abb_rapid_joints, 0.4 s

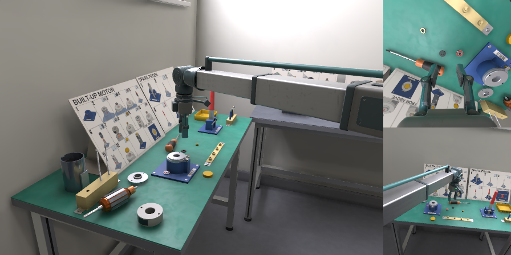R joints 30 88 224 223 0 -87 -64, 839 -455 97, 2 -1 -100, -57 82 -2, 43. Torso joints 651. Base. Camera 452 498 500, 33 -88 -35, -93 -35 2
MoveAbsJ [29.9,87.7,223.7,223.4,-0.3,-86.5,-64.4], vmax, fine, tool0;
g_MoveTo 42.5;
Set_torso [650.9];
Set_base [0.0,0.0,0.0];

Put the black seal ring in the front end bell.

MoveAbsJ [30.8,84.7,233.8,233.5,0.2,-84.5,-60.3], vmax, fine, tool0;
